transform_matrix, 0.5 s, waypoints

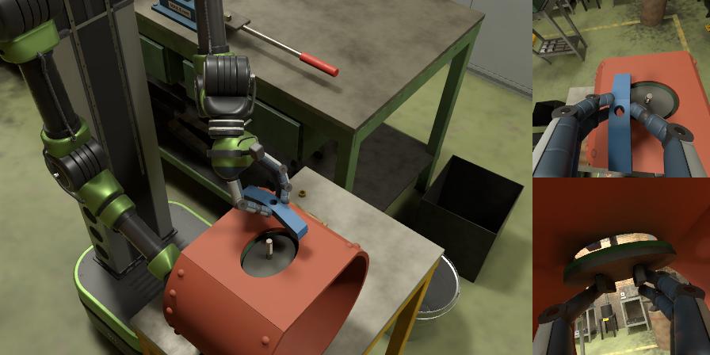R 585 -145 254, 80 -2 60, 9 -98 -15, 43, tips 0 -29 144, 12 33 146, -12 31 147. L 559 -104 386, 65 12 -75, -6 -97 -21, 20, tips 0 18 144, 12 -18 146, -12 -19 146. Base. Camera 980 -627 1169, -44 52 -73, 76 65 1
right matrix: -0.589 0.090 0.803 0.585 -0.172 -0.985 -0.016 -0.145 0.790 -0.148 0.595 0.254; gripper: 0.043; thumb: 0.000 -0.029 0.144; index: 0.012 0.033 0.146; middle: -0.012 0.031 0.147
left matrix: 0.759 -0.064 0.648 0.559 -0.187 -0.975 0.123 -0.104 0.624 -0.215 -0.751 0.386; gripper: 0.020; thumb: 0.000 0.018 0.144; index: 0.012 -0.018 0.146; middle: -0.012 -0.019 0.146
base: 0.000 0.000 0.000

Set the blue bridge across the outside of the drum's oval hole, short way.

right matrix: -0.581 0.092 0.808 0.585 -0.176 -0.984 -0.014 -0.145 0.794 -0.150 0.588 0.274; gripper: 0.029; thumb: 0.000 -0.003 0.134; index: 0.012 0.007 0.139; middle: -0.012 0.007 0.139
left matrix: 0.748 -0.028 0.663 0.589 -0.180 -0.970 0.162 -0.145 0.639 -0.240 -0.731 0.388; gripper: 0.005; thumb: 0.000 -0.004 0.135; index: 0.012 0.002 0.137; middle: -0.012 0.007 0.134
base: 0.000 0.000 -0.001
